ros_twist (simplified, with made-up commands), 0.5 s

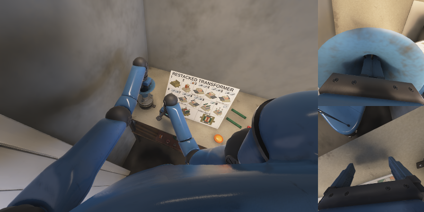R 438 -191 43, 0 0 -100, 80 60 0, 94. L 638 -84 154, 0 0 -100, -67 -74 0, 4. Base. Head -17 57. Camera 97 -21 798, 52 -16 -84, -30 -96 0

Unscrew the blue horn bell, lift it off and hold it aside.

right_twist: {linear: {x: 0.000, y: 0.000, z: 0.000}, angular: {x: 0.00, y: 0.00, z: 0.00}}
right_gripper: {position: 0.094}
left_twist: {linear: {x: 0.001, y: 0.000, z: 0.000}, angular: {x: -0.01, y: 0.00, z: -2.12}}
left_gripper: {position: 0.007}
cmd_vel: {linear: {x: 0.000, y: 0.000}, angular: {z: 0.000}}
head: {pan: 0.00, tilt: 0.00}
